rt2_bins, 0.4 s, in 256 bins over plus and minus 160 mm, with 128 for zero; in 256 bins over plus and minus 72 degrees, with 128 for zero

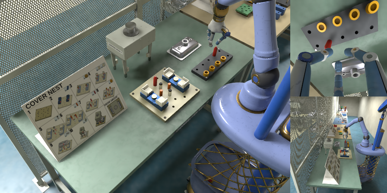R 432 -189 133, 0 2 -100, 76 65 1, 30, tips 0 -23 146, 20 12 146, -20 11 146. Base. Camera -167 977 1146, 45 -47 -76, -72 -70 0

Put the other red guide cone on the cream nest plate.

0 123 106 84 128 128 126 200 128 128 128 128 128 128 128 128 128 128 128 128
